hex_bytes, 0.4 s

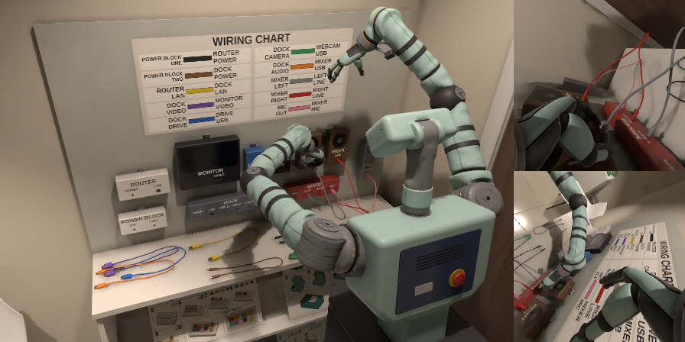R 292 316 1215, 12 85 52, -98 19 -7, 81, tips 13 -10 103, 18 89 104, 3 90 105. L 217 684 1279, -13 92 37, -94 0 -34, 7, tips 15 -26 90, 15 -54 92, 6 -36 63. Base. Camera 921, 0 48 88, 100 -1 0

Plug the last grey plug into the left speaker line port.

8008008008008008000008008008008008008008008008008088208227F27EC806EAC800800800800800800800800800800800800
